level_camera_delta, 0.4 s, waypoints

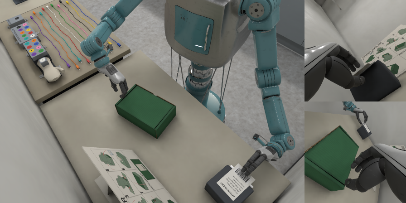R -201 752 603, -5 99 -14, 75 -5 -66, 30, tips 15 24 124, 21 69 125, 4 69 125. L 275 825 267, -75 32 -58, 26 95 20, 24, tips 15 -27 125, 21 -66 125, 4 -66 125. Base. Camera 1700, -6 81 58, 100 8 0

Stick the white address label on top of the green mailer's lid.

R500500500500500500501t500500500i500500500m500500500 L501501500500500500498t500497500i500502500m500502500 B500500500
